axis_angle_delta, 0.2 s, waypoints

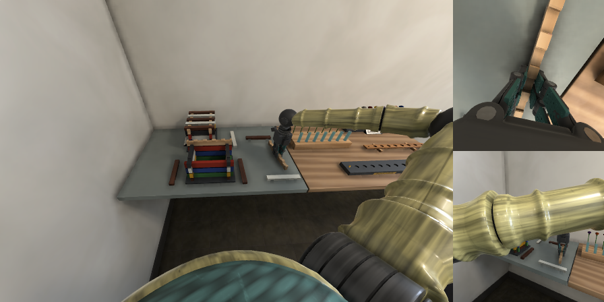R 589 -604 25, 1 0 -100, -27 -96 0, 16. Base. Head -26 41. Camera 126 -40 621, 68 -33 -66, -44 -90 0

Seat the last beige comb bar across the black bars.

position: 0.0 0.2 2.7; gripper: 0.9
base: 0.0 0.0 0.0
